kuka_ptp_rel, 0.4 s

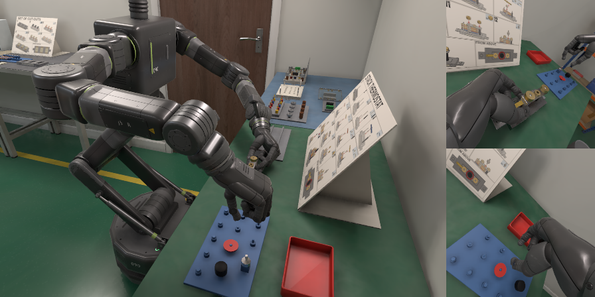R joints 92 71 -90 65 103 -53 -21, 555 -546 97, -1 1 -100, 98 18 0, 15, tips 15 25 124, 15 68 125, 6 44 74, -10 40 66, -21 39 60. L joints 67 -1 -83 61 91 -17 41, 513 -266 34, -32 -82 -47, -93 36 0, 6, tips 16 -32 125, 16 -61 125, 7 -44 65, -10 -43 57, -21 -41 52. Torso joints 253. Base. Camera 628 -962 491, -25 83 -50, 95 30 1

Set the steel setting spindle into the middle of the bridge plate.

R: PTP_REL {A1 -2.58, A2 -6.76, A3 4.37, A4 -19.43, A5 8.11, A6 -6.97, A7 -20.05}
L: PTP_REL {A1 0.04, A2 0.07, A3 -0.09, A4 0.13, A5 -0.14, A6 0.07, A7 0.22}
L: GRIP(0.0)
L: SET_thumb({thumb_x -1.0, thumb_y -0.8, thumb_z -1.0})
